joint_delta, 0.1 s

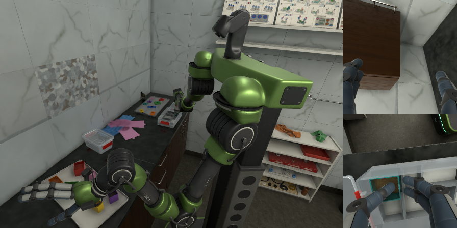R joints 87 41 50 -17 -61 -148, 100 -885 53, 5 8 -100, 41 91 9, 14, tips 0 -18 146, 12 14 146, -12 14 146. L joints 15 16 135 4 -109 6, 615 359 400, 96 26 -14, -11 -13 -98, 126, tips 0 75 145, 12 -74 147, -12 -74 147. Torso joints 688. Base. Camera 321 690 866, -9 -88 -46, -100 7 6

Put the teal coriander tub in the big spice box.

R500492534506474489503t500497500i500500500m500500500 L500500500501500500500i500500500m500500500 B500500500
